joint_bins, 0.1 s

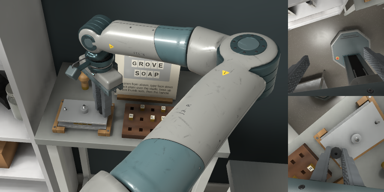R joints 100 34 -105 111 -86 79 113, 560 -142 952, 0 0 -100, 61 79 0, 24. L joints -31 140 75 132 140 -82 82, 331 161 1233, 0 0 -100, 0 -100 0, 128. Torso joints 705. Camera 6 -332 1611, 69 9 -72, 19 -98 6

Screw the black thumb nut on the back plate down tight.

128 128 127 128 128 127 171 0 128 128 128 128 128 128 128 255 128
